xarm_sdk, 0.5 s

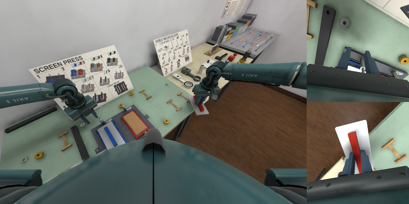R 480 -260 74, 0 0 -100, -12 99 0, 16. L 380 320 62, -1 0 -100, 79 -61 -1, 34. Base. Head 0 50. Camera 106 0 523, 64 0 -77, 0 -100 0
right.set_servo_cartesian([479.7, -260.1, 74.1, -179.9, 0.0, -172.9])
right.set_gripper_position(121)
left.set_servo_cartesian([380.1, 319.8, 61.8, -179.6, 0.0, 52.3])
left.set_gripper_position(261)
base.move(0.0, 0.0, 0.0)
head.move(0.0, 50.0)

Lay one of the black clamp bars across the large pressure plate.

right.set_servo_cartesian([467.5, -217.5, 73.6, -180.0, 0.0, -169.3])
right.set_gripper_position(75)
left.set_servo_cartesian([378.1, 354.7, 72.7, -179.5, 0.0, 59.2])
base.move(0.1, -0.4, 0.0)
head.move(-0.1, 50.0)
